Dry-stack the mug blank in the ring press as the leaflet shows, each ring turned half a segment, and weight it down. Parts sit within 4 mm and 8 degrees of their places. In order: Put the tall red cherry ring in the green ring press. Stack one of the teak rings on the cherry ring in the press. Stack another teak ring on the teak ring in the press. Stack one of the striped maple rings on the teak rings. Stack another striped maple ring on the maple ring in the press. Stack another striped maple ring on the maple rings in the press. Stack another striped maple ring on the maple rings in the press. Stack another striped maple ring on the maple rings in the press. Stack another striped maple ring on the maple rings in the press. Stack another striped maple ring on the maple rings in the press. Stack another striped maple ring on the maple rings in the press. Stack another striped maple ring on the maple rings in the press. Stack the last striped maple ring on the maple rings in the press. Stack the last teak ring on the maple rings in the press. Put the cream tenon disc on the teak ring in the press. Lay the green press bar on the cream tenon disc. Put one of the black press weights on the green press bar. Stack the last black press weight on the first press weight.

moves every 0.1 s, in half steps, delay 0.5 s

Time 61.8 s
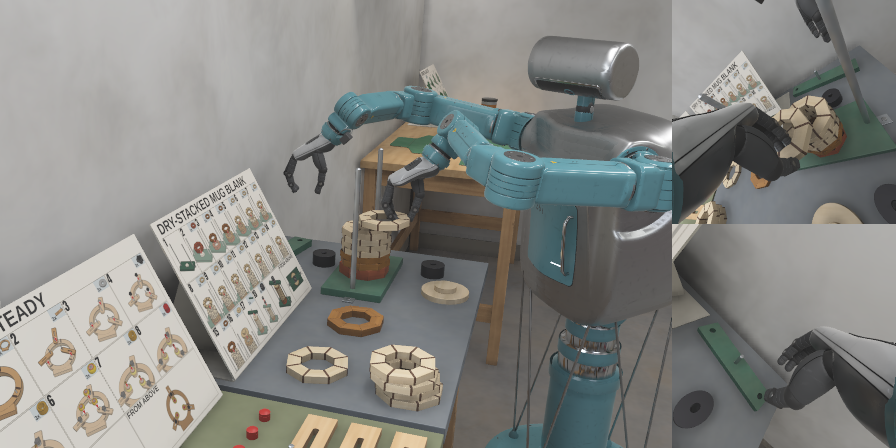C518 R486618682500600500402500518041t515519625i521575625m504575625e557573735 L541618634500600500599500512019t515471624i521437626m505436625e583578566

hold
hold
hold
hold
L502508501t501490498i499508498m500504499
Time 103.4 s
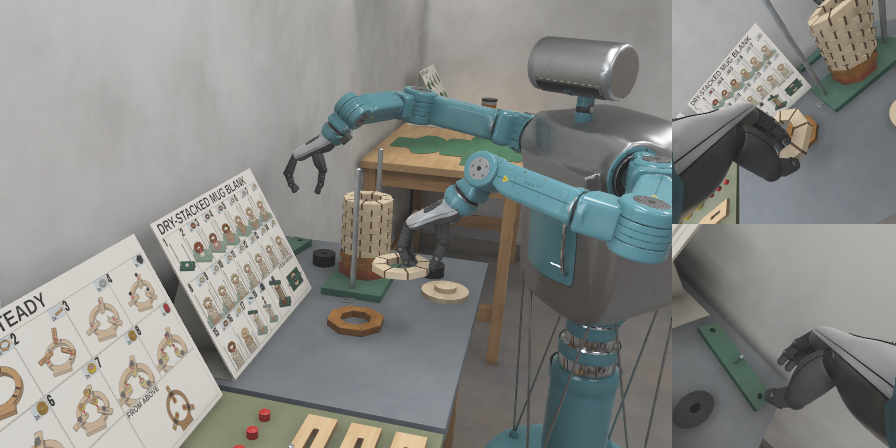C518 R486618682500600500402500518041t515519625i521575625m504575625e557573735 L546622577499600500596501474018t515471624i521437625m504437625e623584518

L494458598500502500500e439460569
L487462599e443460575
L475472601
L464482598
L452496588
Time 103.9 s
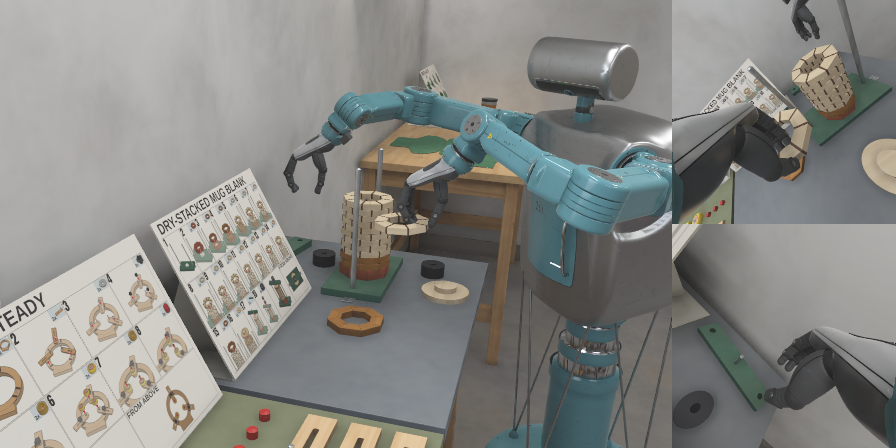C518 R486618682500600500402500518041t515519625i521575625m504575625e557573735 L548609602500600500596500473018t515471624i521437625m504437625e606576530

L448506578502502501500
L456514561
L465514544
L478512525
L489508510
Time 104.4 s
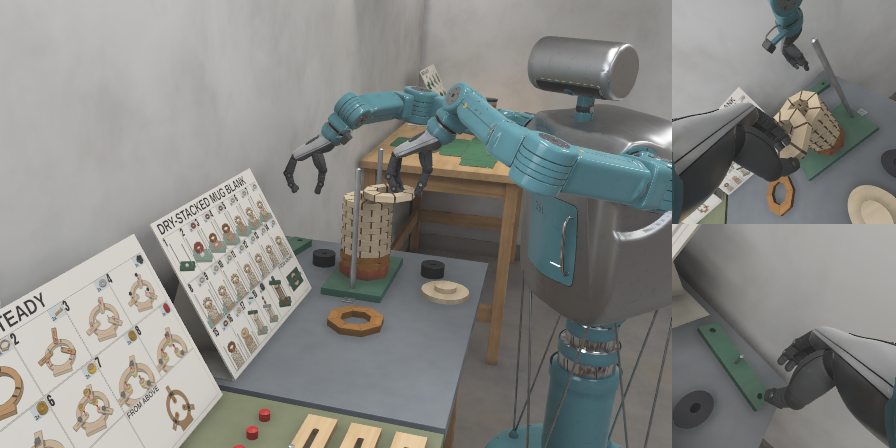C518 R486618682500600500402500518041t515519625i521575625m504575625e557573735 L541601628500600500596500472018t515471624i521437625m504437625e590567551

hold
hold
hold
L500500500
L500502500t501486496i500510497m500506498
